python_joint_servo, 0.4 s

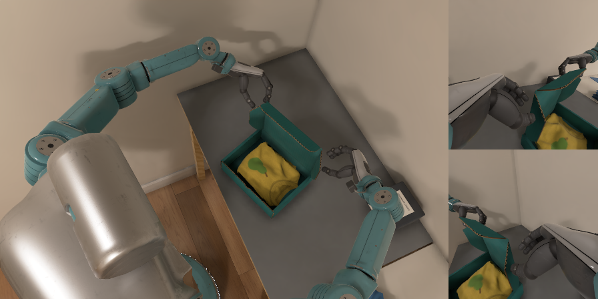R joints 70 32 -64 54 119 -52 -10, 621 -139 213, -24 69 -68, 93 37 5, 33, tips 15 23 124, 21 71 125, 4 71 125. L joints 67 31 -57 55 112 -55 -7, 619 138 215, -24 -69 -68, -93 37 -5, 29, tips 15 -25 124, 21 -69 125, 4 -68 126. Torso joints 345. Base. Camera 89 -273 1254, 30 32 -90, 73 -68 0
right.servo_j([1.221, 0.564, -1.115, 0.945, 2.071, -0.907, -0.169])
right.gripper.move(0.033)
right.move_thumb(0.015, 0.023, 0.124)
right.move_index(0.021, 0.071, 0.125)
right.move_middle(0.004, 0.071, 0.125)
left.servo_j([1.176, 0.548, -0.999, 0.959, 1.960, -0.954, -0.131])
left.gripper.move(0.029)
left.move_thumb(0.015, -0.025, 0.124)
left.move_index(0.021, -0.069, 0.125)
left.move_middle(0.004, -0.068, 0.126)
torso.move(0.345)
base.move(0.000, 0.000, 0.000)

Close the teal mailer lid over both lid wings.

right.servo_j([1.227, 0.559, -1.119, 0.941, 2.068, -0.914, -0.154])
right.move_thumb(0.016, 0.024, 0.124)
right.move_index(0.021, 0.070, 0.125)
left.servo_j([1.181, 0.538, -1.002, 0.948, 1.960, -0.962, -0.118])
left.move_thumb(0.015, -0.025, 0.125)
left.move_middle(0.004, -0.069, 0.125)
